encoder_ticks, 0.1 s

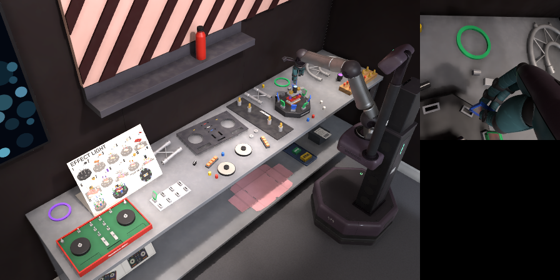R joints -34 30 -39 78 -1 61 51, 604 25 141, -14 15 -98, 63 -75 -21, 1, tips 14 37 125, 23 54 125, 5 53 125, -11 43 56, -22 42 51. Torso joints 443. Base. Camera -680 1871 1588, 56 -49 -67, -66 -75 -1
1660,2392,1601,2939,2038,2743,2633,1,14,37,125,23,54,125,5,53,125,-11,43,56,-22,42,51,443,0,0,2048

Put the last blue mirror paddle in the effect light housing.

1659,2405,1604,2974,2040,2694,2642,0,14,52,120,23,48,122,5,45,122,-10,43,56,-22,42,50,443,0,0,2048
